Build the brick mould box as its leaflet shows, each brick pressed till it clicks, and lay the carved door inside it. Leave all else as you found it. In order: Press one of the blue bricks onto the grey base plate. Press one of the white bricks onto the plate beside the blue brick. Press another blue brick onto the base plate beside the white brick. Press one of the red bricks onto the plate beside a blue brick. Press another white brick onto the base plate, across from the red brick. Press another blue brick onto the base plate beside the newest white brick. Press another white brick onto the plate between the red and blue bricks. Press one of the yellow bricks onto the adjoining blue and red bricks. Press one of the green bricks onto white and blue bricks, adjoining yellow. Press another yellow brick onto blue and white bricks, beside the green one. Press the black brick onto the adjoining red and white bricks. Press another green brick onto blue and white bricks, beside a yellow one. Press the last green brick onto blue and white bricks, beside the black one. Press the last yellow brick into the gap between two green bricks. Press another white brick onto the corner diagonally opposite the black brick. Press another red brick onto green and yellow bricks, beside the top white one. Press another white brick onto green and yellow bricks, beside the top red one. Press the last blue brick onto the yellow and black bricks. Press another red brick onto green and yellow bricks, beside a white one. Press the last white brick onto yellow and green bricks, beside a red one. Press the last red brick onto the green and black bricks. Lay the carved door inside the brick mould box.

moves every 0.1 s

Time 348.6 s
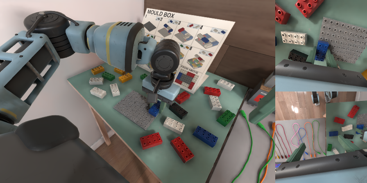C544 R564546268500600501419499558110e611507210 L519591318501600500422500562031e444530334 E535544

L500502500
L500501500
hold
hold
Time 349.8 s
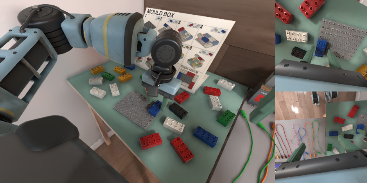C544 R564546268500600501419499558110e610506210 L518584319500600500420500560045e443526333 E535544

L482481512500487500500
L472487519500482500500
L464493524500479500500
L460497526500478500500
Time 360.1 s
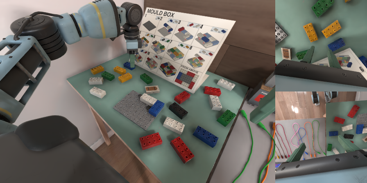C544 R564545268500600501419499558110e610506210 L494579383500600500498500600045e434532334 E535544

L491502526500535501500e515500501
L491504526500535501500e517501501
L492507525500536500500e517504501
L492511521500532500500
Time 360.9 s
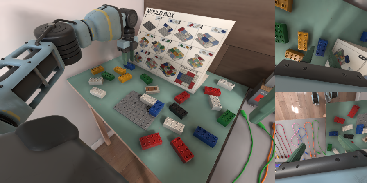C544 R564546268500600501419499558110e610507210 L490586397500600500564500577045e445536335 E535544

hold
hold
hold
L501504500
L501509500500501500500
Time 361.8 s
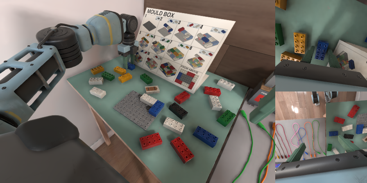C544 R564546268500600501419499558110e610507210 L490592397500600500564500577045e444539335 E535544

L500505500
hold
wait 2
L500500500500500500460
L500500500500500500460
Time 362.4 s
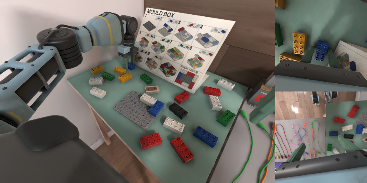C544 R564546268500600501419499558110e610507210 L490593397500600500564500577043e444539335 E535544

L500500500500500500460
L500500500500500500469
hold
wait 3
L501486500
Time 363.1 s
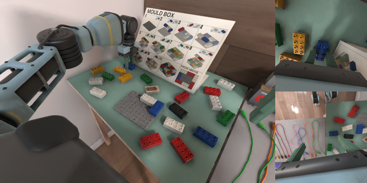C544 R564546268500600501419499558110e610507210 L490592397500600500564500577031e444539335 E535544

L501473499
L501471493
L502478485
Re500500500 L504485474500499500500e474488499
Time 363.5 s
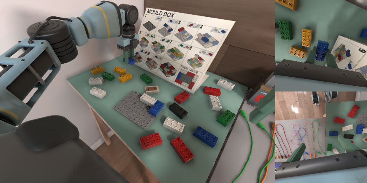C544 R564546268500600501419499558110e610507210 L491581393500600501564500577031e441534335 E535544

L506490463e469489497
L506495455
L507498451499499499500
L507500450
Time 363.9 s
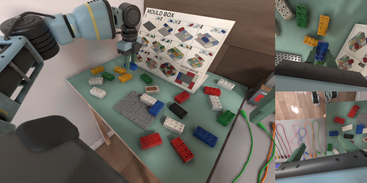C544 R564546268500600501419499558110e610507210 L493579373500600501563499578031e428531334 E535544

L507500451
L508500451
L508500451499499500500e490495497
L507503454
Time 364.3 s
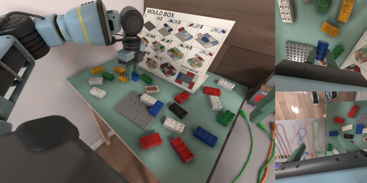C544 R564546268500600501419499558110e610507210 L496579352500600501562499578031e422531332 E535544

L506506458
L505511468
L503515479
L502518489
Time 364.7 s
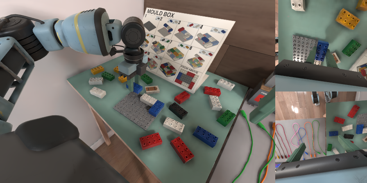C544 R564546268500600501419499558110e610507210 L498584340500600500562500578031e421532332 E535544

L501517496
L500512500500499500500
L500507501
hold
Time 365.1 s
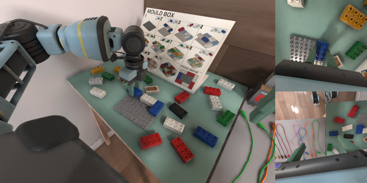C544 R564546268500600501419499558110e610507210 L498589340500600500561500579031e421534333 E535544

L500501500
hold
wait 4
L504500498
L507501497
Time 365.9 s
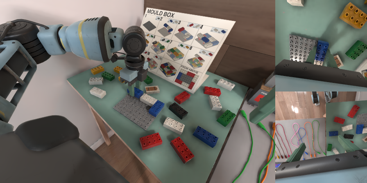C544 R564546268500600501419499558110e611507210 L499589339500600500561500579031e421534333 E535544

L505502497
L502503499
L500504500
L500506500
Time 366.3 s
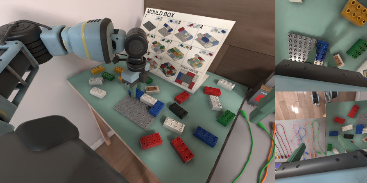C544 R564546268500600501419499558110e611507210 L500590339500600500562500579031e423535333 E535544

L500511500
L500518500e500503501
L500518500e499503500
hold
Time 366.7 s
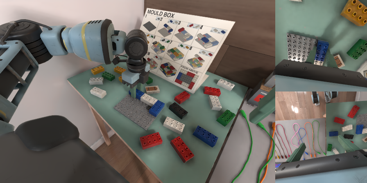C544 R564546268500600501419499558110e611507210 L500591339501600501562499579031e423535334 E535544

hold
hold
L500509500
L500503500
L500501500
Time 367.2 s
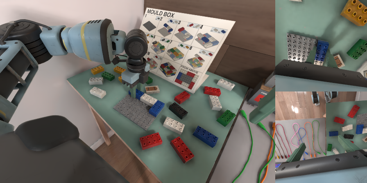C544 R564546268500600501419499558110e610507210 L500591339500600500561500579031e423534333 E535544

hold
hold
L500501500500500500514
hold
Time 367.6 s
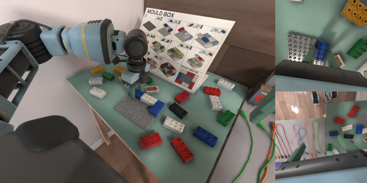C544 R564546268500600501419499558110e610507210 L500591339500600500562500579045e423535333 E535544

hold
hold
R501499499 L500498500
R504492496 L500490500
R509485492 L500480499
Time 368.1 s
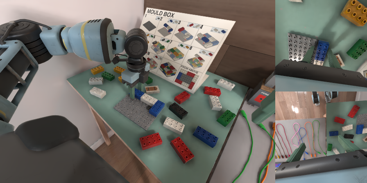C544 R565544267500600501418499558110e611506209 L500590339500600500561500579045e423534333 E535544

R519485483 L502477493500496500500
R529489475 L505479486500491500500
R535494468e515508462 L509484474500485500500
R538497466e515511458 L511489463500481500500e511488500
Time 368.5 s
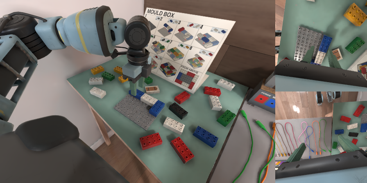C544 R575539257499600501419499558110e616508197 L502581332500600500551500586045e424530333 E535544

R539500464e514515457 L512495457500479500500e515488500
R540502464499500499500e512517457 L513498454500479500500e519489500
R540504464e509519458 L514500453500479500500e523490500
R539506465e506520459 L514500453499479500500e526489500
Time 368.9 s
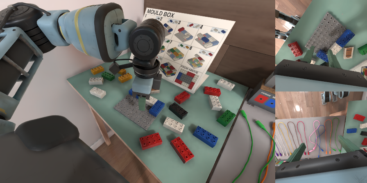C544 R592540242500600500418499558110e621515178 L507579313500600501522499598045e432525333 E535544

R538509466 L513501454499478500500
R538512466 L512502457500478500500
R536517468 L511506464500478500500
R532522471 L509510471499479500500
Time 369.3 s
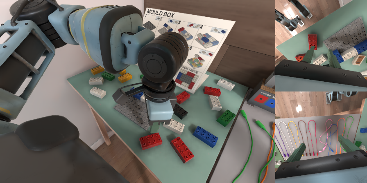C544 R608546227500600501418499558110e622526161 L512581295500600501490499599045e445521332 E535544

R524526478 L505513481499483500500
R516527485 L502513490500488500500
R509524492 L501508496500494500500
R504519497
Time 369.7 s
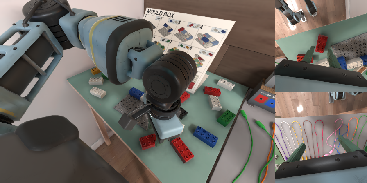C544 R616557219500600500418500558110e620534151 L513586289499600500471500596045e450522332 E535544

R501511499
L500500501
hold
hold
hold
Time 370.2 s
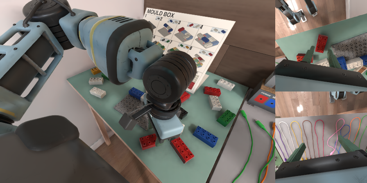C544 R616560219500600500418500558110e620535149 L513586289499600500471500596045e450522332 E535544

L498504498e499499500
L496509497500501499500e498500500
L497513497
L499514499500501500500
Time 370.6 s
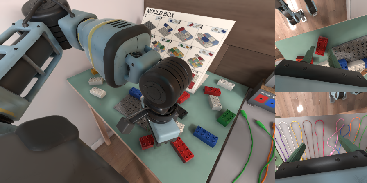C544 R616559219500600500418500558110e620535150 L512589288500600500472500596045e450522332 E535544

L500513500
L500510500
hold
hold
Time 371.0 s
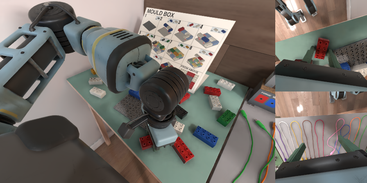C544 R616559219500600500418500558110e620535150 L512593288500600500473500596045e450525332 E535544

hold
L500500500500500500460
L500500500500500500460
L500500500500500500460
L500500500500500500469
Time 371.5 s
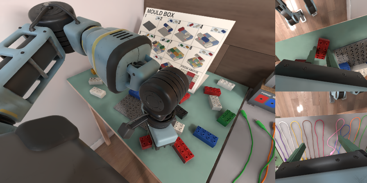C544 R616559219500600500418500558110e620535150 L512593288500600500473500596031e450525332 E535544

hold
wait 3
L500486500
L499473501
L497471506500497500500
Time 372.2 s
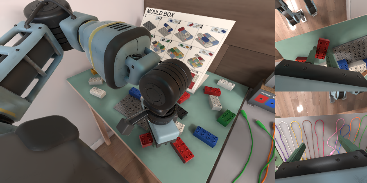C544 R616559219500600500418500558110e620535150 L512587288500600500473500596031e449522332 E535544

L493477514500492500500
L487484526500488500500
L481490535500485500500e462498500
L477495541500484500500
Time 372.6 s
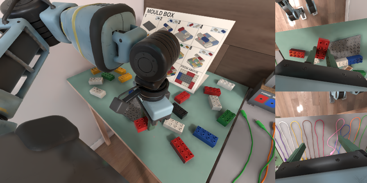C544 R616559219500600500418500558110e620535149 L507580298500600500457500590031e437520332 E535544

L476498544500483500500
L475501545500483501500
L475502545500483501500
L477503541501484500500
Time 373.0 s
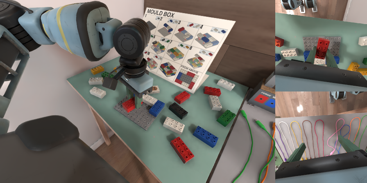C544 R616560219500600500418500558110e620535149 L497579318500600499436501577031e420525331 E535544

L480506537501484500500e478507495
L484511529500487501500e484504496
L489515520500491501500e489506498
L495517510501495500500
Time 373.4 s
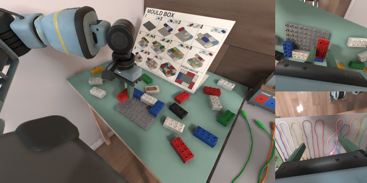C544 R616560219500600500418500558110e620535149 L490584331500600499422500563031e413528329 E535544

L499516503
L500511499
L500507499
L500504500
